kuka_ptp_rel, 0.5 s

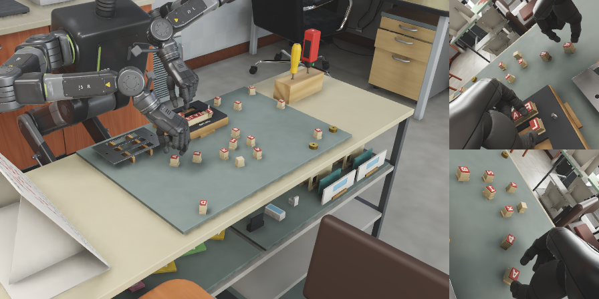R joints 114 47 -92 104 81 -58 27, 582 -133 60, 0 1 -100, 83 56 1, 15, tips 15 26 124, 15 68 125, 7 44 74, -10 40 66, -22 39 59. L joints 141 18 -107 125 79 -77 109, 440 9 92, 1 0 -100, -100 -3 -1, 13, tips 15 -27 124, 15 -67 125, 6 -44 67, -9 -40 61, -21 -39 55. Torso joints 125. Base. Camera 1498 -897 793, -59 62 -52, 70 71 4

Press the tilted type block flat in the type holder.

R: PTP_REL {A1 0.21, A2 0.03, A3 0.11, A4 0.06, A5 0.12, A6 -0.16, A7 0.00}
R: GRIP(14.6)
L: PTP_REL {A1 5.15, A2 13.62, A3 -5.58, A4 9.22, A5 2.58, A6 -6.43, A7 8.39}
L: GRIP(13.6)
L: SET_thumb({thumb_x 0.2, thumb_y 0.7, thumb_z 1.0})
L: SET_middle({middle_x 0.0, middle_y 1.5, middle_z 3.8})
L: SET_ring({ring_x 0.1, ring_y 0.3, ring_z 1.6})
L: SET_little({little_x 1.1, little_y 0.7, little_z 2.6})
SET_torso({t1 -1.1})
